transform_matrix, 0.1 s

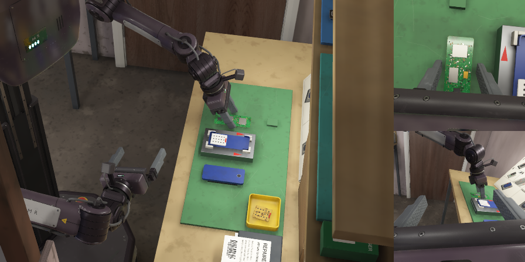R 382 26 175, -28 96 -7, 90 29 32, 110. L 428 397 27, 42 21 -88, 45 -89 0, 56. Base. Camera 1054 -736 1369, -37 56 -74, 82 58 3
right matrix: -0.323 0.903 -0.282 0.382 -0.026 0.290 0.957 0.026 0.946 0.317 -0.070 0.175; gripper: 0.110
left matrix: 0.788 0.454 0.416 0.428 0.402 -0.891 0.211 0.397 0.466 0.001 -0.885 0.027; gripper: 0.056
base: 0.000 0.000 0.000

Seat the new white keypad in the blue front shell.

right matrix: -0.324 0.903 -0.282 0.382 -0.027 0.289 0.957 0.026 0.946 0.317 -0.069 0.176
left matrix: 0.788 0.454 0.417 0.431 0.402 -0.891 0.211 0.388 0.467 0.002 -0.884 0.052; gripper: 0.049
